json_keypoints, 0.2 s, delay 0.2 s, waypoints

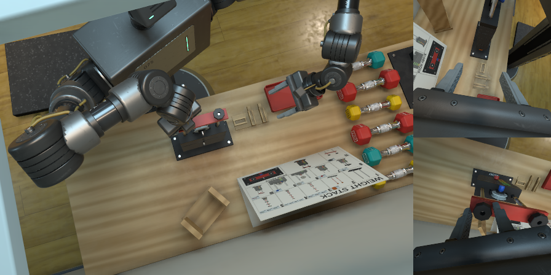R 324 -99 370, 0 0 -100, -2 100 0, 41. L 449 180 286, -27 -58 -77, -91 40 1, 72. Base. Camera 529 -188 1311, -14 12 -98, 65 76 0
{"right": {"points": [324.0, -99.1, 490.2, 324.3, -129.7, 370.2, 323.0, -68.7, 370.2]}, "left": {"points": [480.5, 249.8, 378.1, 406.7, 198.3, 286.4, 490.6, 161.2, 285.7]}, "base": [0.0, 0.0, 0.000]}

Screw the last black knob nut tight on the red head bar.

{"right": {"points": [324.5, -98.9, 489.6, 324.4, -109.5, 369.6, 324.0, -88.5, 369.6]}, "left": {"points": [480.2, 249.8, 378.4, 406.4, 198.3, 286.7, 490.3, 161.1, 286.0]}, "base": [-0.1, 0.0, 0.000]}
